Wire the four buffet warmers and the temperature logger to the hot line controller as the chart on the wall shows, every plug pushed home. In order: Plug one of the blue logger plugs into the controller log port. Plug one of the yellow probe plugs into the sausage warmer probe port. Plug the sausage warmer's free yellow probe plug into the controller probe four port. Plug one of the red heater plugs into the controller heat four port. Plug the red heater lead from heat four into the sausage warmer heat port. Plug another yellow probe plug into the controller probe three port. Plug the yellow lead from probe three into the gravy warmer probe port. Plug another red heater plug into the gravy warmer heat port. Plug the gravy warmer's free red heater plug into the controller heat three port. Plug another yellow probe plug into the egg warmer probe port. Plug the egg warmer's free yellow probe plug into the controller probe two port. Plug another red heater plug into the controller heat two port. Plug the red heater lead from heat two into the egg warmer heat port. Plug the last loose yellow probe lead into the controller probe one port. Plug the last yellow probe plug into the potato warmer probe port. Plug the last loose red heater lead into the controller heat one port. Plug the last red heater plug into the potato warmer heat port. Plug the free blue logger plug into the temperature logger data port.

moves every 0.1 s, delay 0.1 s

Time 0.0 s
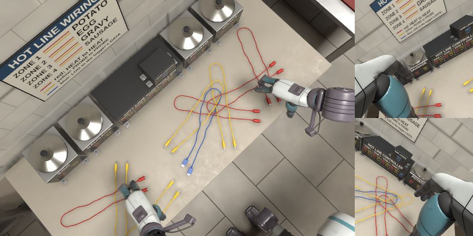C580 R583739306500600499428500570119t521486652i530630654m506630655e717699278 L472729222500600499572499431119t521514652i530370654m506370654e448724109

hold
Li499500500m500502500
Li497500500m500524498
Li494500500m500554482
Li493500499m502566454
Lm503546449
Lm502519465
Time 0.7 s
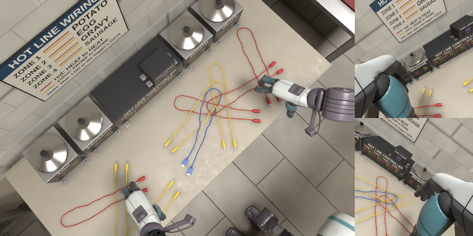C580 R583739306500600499428500570119t521486652i530630654m506630655e717699278 L472729222500600499572499431089t521514652i523373654m507436621e448724109

Lm501505486
Lm500502492
Lm500500494
Ri499500500m500498500 Lm500500496
Ri497500500m500476498
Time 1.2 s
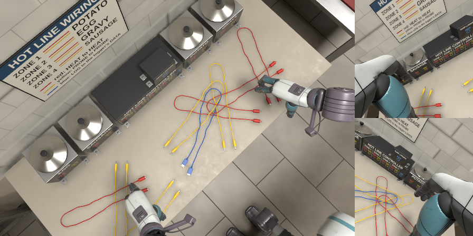C580 R583739306500600499428500570119t521486652i530630654m506630655e717699278 L472729222500600499572499431083t521514652i522374654m508446594e448724109

Ri494500500m501446482
Ri493500499m502434454
Rm502453449
Rm502481464
Rm501495486
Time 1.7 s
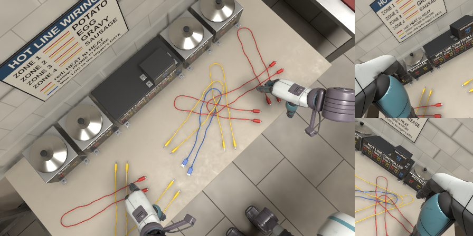C580 R583739306500600499428500570086t521486652i522626654m507559612e717699278 L472729222500600499572499431083t521514652i522374654m508446593e448724109

Rm500499492
Ri499499500 Li499501500
R500498500t500503501i499496500m500500496 L500498500t500497501i499504501
R500495500t500507501i500494500 L500495500t500493501i500507500
R500495500t500510501i500494499 L500495500t500490501i500507499
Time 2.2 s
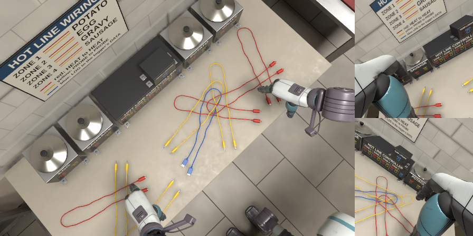C580 R583739306500600499428500570081t521487652i521621655m508554594e717699278 L472729222500600499572499431080t521513652i521379655m508446593e448724109

Rt500510501i500493499 Lt500489500i500508499
Rt500510500i500492499 Lt500490500i500508499
Rt500510500i500491500 Lt500490500i500509500
Rt500510500i500490496 Lt500490500i500510495
R500498500t500509499i501490490 L500498500t500491499i501510490
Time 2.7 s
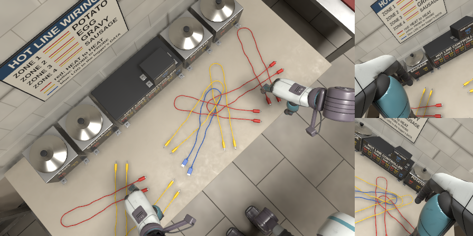C580 R583737306500600499428500570058t522503653i521608655m508554593e716698278 L472728222500600499572499431057t522497653i521392654m508446593e448724109

R500494500t500510494i502490486e501492498 L500494500t500490493i502509485e500504506
R500487500t502510487i503491485e501482496 L501487499t502488485i503509486e501504510
R500479499t502510483i502492491e502473495 L501480499t502490482i502509491e501501513
R500474499t502507486i502491496e502468494 L500473499500500501500t502493487i502509496e502495513
R501475499t500507492i501492499e502469494 L500475500t500494494i501506499e503492511
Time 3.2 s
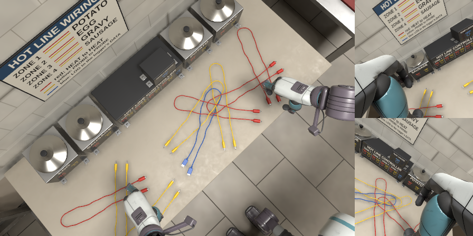C580 R583732306500600499428500570032t524520641i525591636m508554593e717692277 L472723222500600500572499431030t524478639i525410636m508446593e448725113

R501478500501500501500t500508497e502472495 L501478500t500492498i501505500e503489507
R500478500t500509499i500497500e502471495 L500478500500500500500t500494501i500500501e503486505
R500476500t500499501i500497499m500500499e501469495 L500476500t500501500i500503499m500500499e503484504
R500476499t501504498i502491497m500500496e500469496 L500477500t501495498i502510497m500500496e504484505
R500475499t500498500i500501500m500500501e500467495 L500475500t500501499i500501500m500499500e504483505
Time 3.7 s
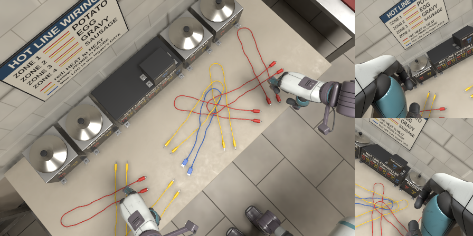C580 R583720306499600500428499570017t524531634i526582635m508554593e717676274 L472710222500600500572500431019t524470634i526416635m508446593e449718116

R500477500t500503500i500503501m500500502e500467495 L500476500t500497500m500500501e504483503
R500478500t500501500i499502501m500500502e501468495 L501479500t500499500i499498501e505483502
R500478500t501508497i501493497m500500497e500467495 L501478500t501492498i501507497m500500498e505483502
R500478500t501512496i502487495m500499496e500466495 L500479500t501488496i502513495m500501496e506484502
R500480500t499500501i499503501m500500501e500465494 L499481500t499500501i499497501m500500501e507485501
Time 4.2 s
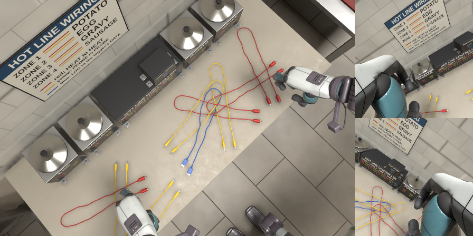C580 R583708306499600500428499570013t525534632i526579634m508554592e717659271 L472698222500600500572500430012t525466632i526421634m508446592e452710118

R500484501e499465495 L499485500t499504502e508488500
R499491501499500499500e497468496 L499491501e508493500
R499500501t500498501e497481499 L499500502499500500500e506503503
L499505502i500499500e502507503
hold
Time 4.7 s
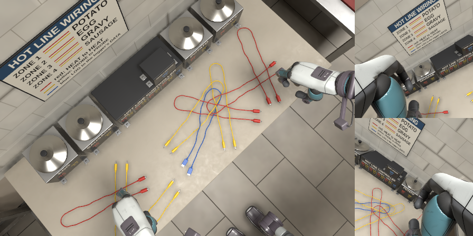C580 R583701306500600499428501570014t524534633i526582635m508554593e716643269 L472692222500600500572500431013t524465633i526418635m508446593e455705118

L500497500
hold
hold
B508500500
B523499501
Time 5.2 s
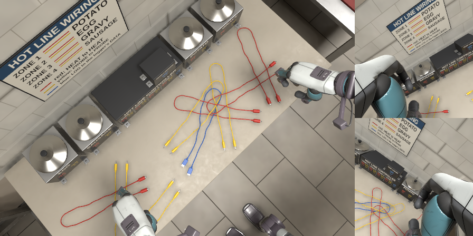C580 R583702306500600499428500570014t524534634i526582635m508554593e716643269 L472692222500600499572499430013t524466633i526418635m508446593e455706119

R497501503 B540497502
B551497503
B554497504
B549497503
B537497502
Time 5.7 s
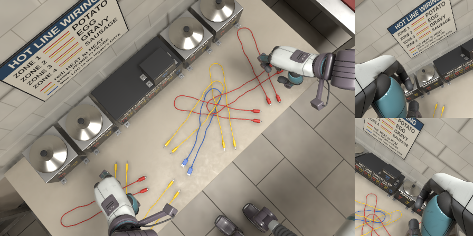C580 R568703321500600499428500569014t524534634i526582635m508554593e702644284 L458693236500600499572499431013t524466633i526418635m508446593e442706132

L506494493501500500500 B520499501
hold
hold
hold
hold
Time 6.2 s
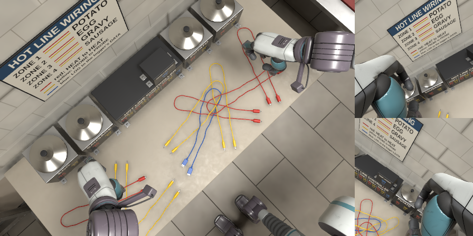C580 R561702327500600499427501569014t524534634i526582635m508554593e695643292 L451692242501600499573499431013t524466633i526418635m508446593e435706139

hold
hold
hold
hold
hold
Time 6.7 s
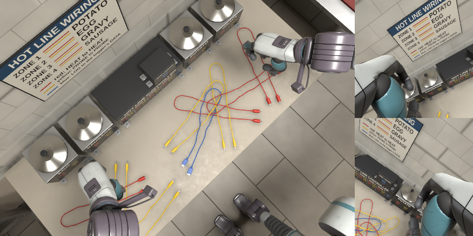C580 R561702328500600499427501569014t524534634i526582635m508554593e695643292 L450693242501600499573499431013t524466633i526417635m508446593e435706138

hold
hold
hold
L498499501501501501500
L498498501502502502500
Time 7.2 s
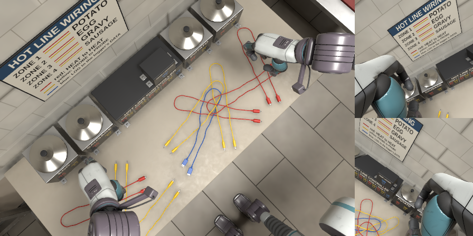C580 R561702327500600499427500569014t524534634i526582635m508554593e695643292 L451692242500600499573499431013t524466633i526418635m508446593e435706138

L497498502504502502500
L495497503505502503500
L493497504506503504500e500500489
L492496505506505505500e499500486
L491494505507505506500e499501483
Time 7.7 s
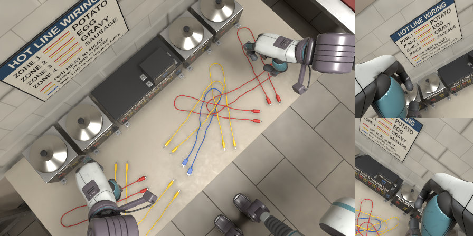C580 R561702327500600499427500569014t524534634i526582635m508554593e695643292 L448691243496600506570507429013t524466633i526417635m508446593e435707135

L491492504508506507500e500503483
L490490504510506509500e501503480
L490490504510507510500e501504478
L490487504511508512500e501503477
L490485503511508513500e501503474
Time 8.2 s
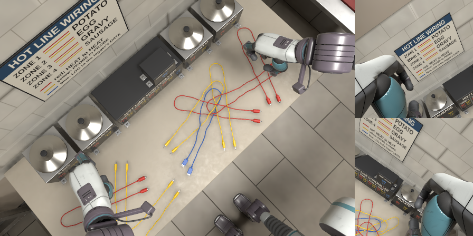C580 R561702327500600499427500569014t524534634i526582635m508554593e695643292 L443687247484596521560526424013t524466633i526417635m508446593e435708127

L490483502511509514500e502503473
L492480501511509516500e503502472
L493478499512510518500e504502469
L496477498512510520500e505502469
L498476497511510522500e505502470
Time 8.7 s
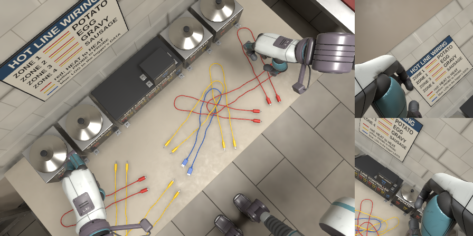C580 R561702327500600499427500569014t524534634i526582635m508554593e695643292 L438677249465584542537554424013t524466633i526417635m508446593e436708114

L502473499511510525500e505500472
L505473503511510528500e505499477
L509473510511510531500e504499484
L511476516509509534500e502499493
L511482521507508536500e500500499
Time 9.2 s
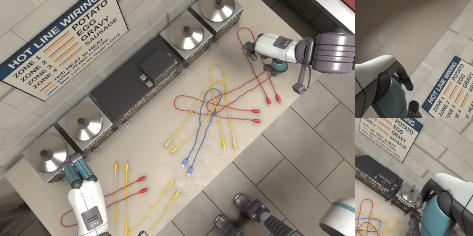C580 R561702327500600499427500569014t524534634i526582635m508554593e695643292 L438662250443552563494574433013t524466633i526417635m508446593e438708102

L511487523506507538500e499501503
L511493523504507540500e499503504
L513499522502506542500e499503505
L516506522501506542500e499503506
L520513522500506543500e499503507
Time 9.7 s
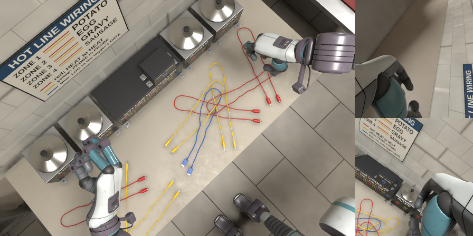C580 R561702327500600499427500569014t524534634i526582635m508554593e695643292 L444654261433503574440556443013t524466633i526417635m508446593e438707103

L523522522498507543500e499503507
L525529521497507543500e499502506
L527538519496508543500
L527545517495509542500
L525552515493509541500
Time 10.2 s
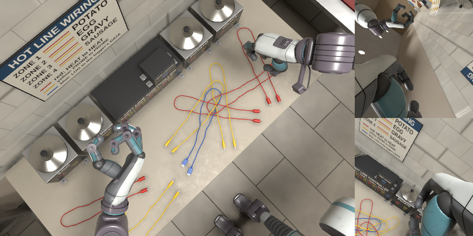C580 R561702327500600499427500569014t524534634i526582635m508554593e695643292 L457663272457460581412496452013t524466633i526417635m508446593e438709106

L523557513492510541500e498496505
L521562509491510540500e499498505
L517569506490511538500
L513569502490511536500
L509571499489511534500
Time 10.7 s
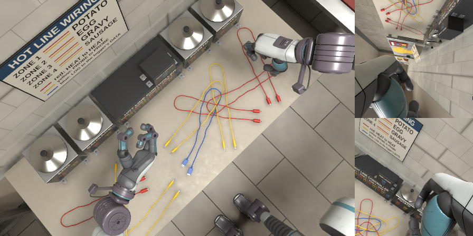C580 R561702327500600499427500569014t524534634i526582635m508554593e695643292 L471693278505456590432433470013t524466633i526417635m508446593e437710109

L504569496488511533500e498497505
L500568492487512531500
L496566490487511529500
L492561488488511527500
L490558486488510525500
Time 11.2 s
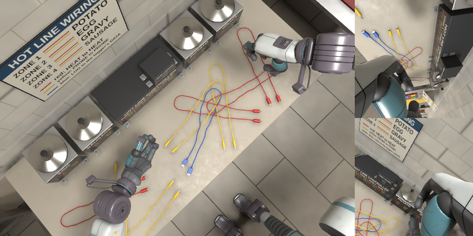C580 R561702327500600499427500569014t524534634i526582635m508554593e695643292 L474730275541486590477403495013t524466633i526417635m508446593e437710111

L488554484488509522500e500500504
L487548484488508520500e500501504
L487542484489508518500e500502505
L487537485490507516500
L488531486491506514500
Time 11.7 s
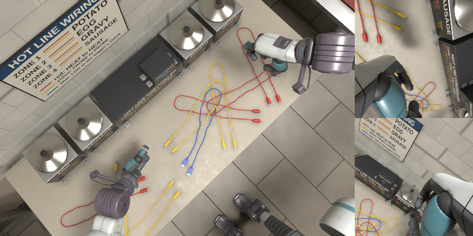C580 R561702327500600499427500569014t524534634i526582635m508554593e695643292 L469758266555521581516402515013t524466633i526417635m508446593e437711112

L489525488492505512500
L491521490493504510500
L492516492495504508500
L494512494496503505500
L496507496497501503500
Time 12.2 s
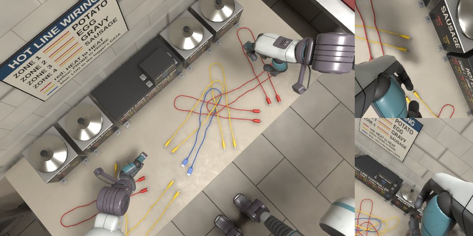C580 R561702327500600499427500569014t524534634i526582635m508554593e695643292 L463772259556542572537410523013t524466633i526417635m508446593e437710114

hold
hold
hold
hold
R501501501
R502503502500501500500
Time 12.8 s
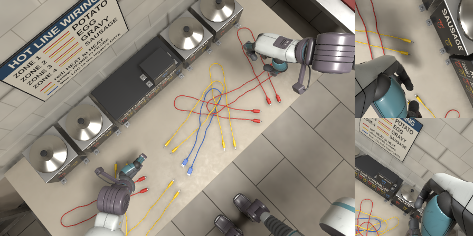C580 R561702327500600499427500569014t524534634i526582635m508554593e695643292 L462774258555545570539412525013t524466633i526417635m508446593e437710114

R504506504499502501500
R506509505499503502500
R508512507498503502500e508514500
R510516508498504502500e508515500
R510518509498505502500e510517500
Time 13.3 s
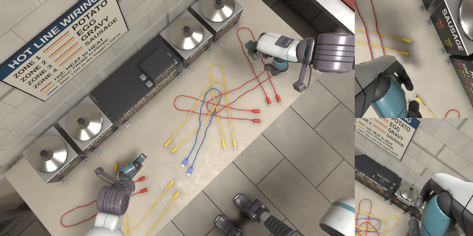C580 R563705329498600498430500571014t524534634i526582635m508554593e697648292 L462774258555545570539412525013t524466633i526417635m508446593e436710114

R510521508497505503500e511523501
R509525507497505503500
R508529506497505503500
R506532505496505503500
R503535503495505504500e507536505
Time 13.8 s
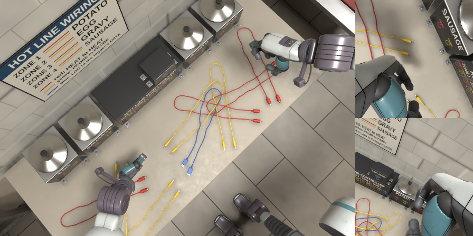C580 R568717333492599493436500577014t524534634i526582635m508554593e703660293 L462774258555545570539412525013t524466633i526417635m508446593e436710114

R499536500495505504500e506540506
R495539496495504504500e502541507
R491541493495503504500e497541508
R485541489495502504500e496543509
R480540485495502504500
